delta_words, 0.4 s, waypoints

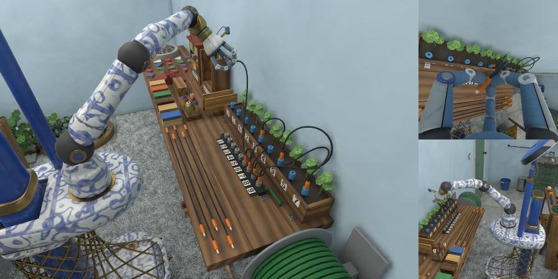R 81 389 994, 65 73 -22, -3 -26 -96, 6, tips 0 -13 131, 7 8 131, -5 8 130. Base. Camera 750, -2 61 79, 100 3 0

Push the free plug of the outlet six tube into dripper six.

R right 54 down 58 near 7 tipnear 5 ccw 6 tipright 16 open 12t500523480i475482469m523482470 B500500500
